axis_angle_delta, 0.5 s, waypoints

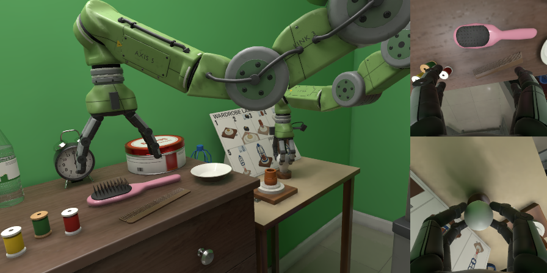R 545 -215 73, 0 0 -100, -91 41 0, 39, tips 19 -27 146, 18 27 146, -18 27 146, -18 -27 146. L 308 433 267, 0 0 -100, 0 -100 0, 126, tips 18 74 147, 18 -74 147, -18 -74 147, -18 74 147. Base. Camera -263 511 419, 88 -43 -22, -45 -89 -7

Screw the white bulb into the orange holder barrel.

right position: -0.4 0.5 5.5; rotation: 0.00 -0.01 1.00 14.5; gripper: 2.4; thumb: 0.0 1.2 -0.4; index: 0.0 -1.7 -0.5; middle: 0.0 -1.6 -0.5; ring: 0.0 1.6 -0.5
left position: 0.0 0.0 0.0; rotation: 0.32 -0.95 -0.02 0.1
base: 0.0 0.0 0.0
